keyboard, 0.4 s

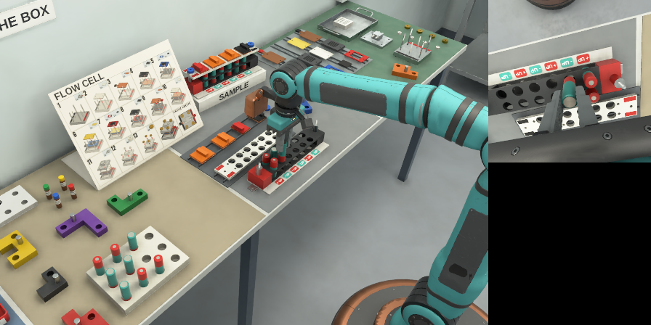R 141 919 1073, 0 100 0, -67 0 -75, 20. Camera 1030, 2 68 73, 100 -3 0

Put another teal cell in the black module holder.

> d1 f5 x8
